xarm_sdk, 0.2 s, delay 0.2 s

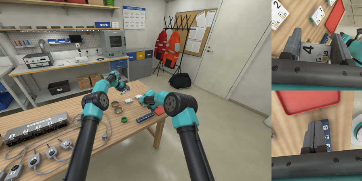R 776 -47 56, 16 -21 -97, -78 -63 1, 0. L 881 222 192, 33 -70 -64, -26 -72 65, 55. Camera 58 13 722, 83 12 -54, 14 -99 0
right.set_servo_cartesian([776.0, -46.6, 56.0, 179.5, -15.0, -51.2])
right.set_gripper_position(0)
left.set_servo_cartesian([881.1, 221.5, 191.9, 134.5, -24.5, 2.8])
left.set_gripper_position(496)

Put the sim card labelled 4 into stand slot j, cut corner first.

right.set_servo_cartesian([775.2, -45.8, 50.7, 179.5, -14.9, -51.1])
left.set_servo_cartesian([881.0, 221.6, 192.1, 134.6, -24.5, 2.8])
left.set_gripper_position(375)
